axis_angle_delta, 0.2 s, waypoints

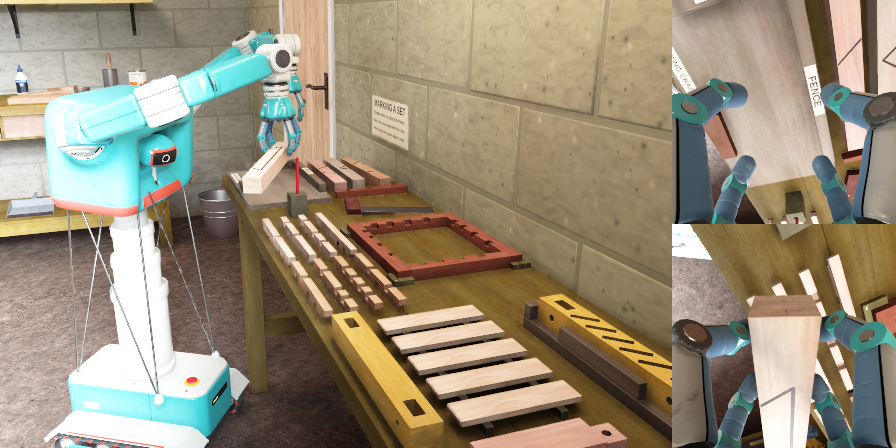R 532 -155 198, 4 -1 -100, 77 -63 4, 51, tips 0 -32 122, 32 0 122, 0 33 123, -32 0 123. L 408 301 206, 1 -1 -100, 50 87 0, 71, tips 0 42 124, 42 0 123, 0 -42 123, -42 0 123. Base. Camera 1034 -1607 508, -23 92 -31, 97 24 -2

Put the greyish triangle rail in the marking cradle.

right position: 0.0 0.0 0.1; rotation: -0.46 -0.27 -0.85 0.4; gripper: 3.6; thumb: 0.0 2.6 -1.2; index: -3.9 0.0 -2.2; middle: 0.0 -4.1 -2.5; ring: 4.0 0.0 -2.4
left position: 5.0 1.2 -3.6; rotation: -0.01 0.26 0.97 0.2; gripper: 7.1; thumb: 0.0 0.0 0.0; index: 0.0 0.0 0.0; middle: 0.0 0.0 0.0; ring: 0.0 0.0 0.0
base: 0.2 0.0 -0.1
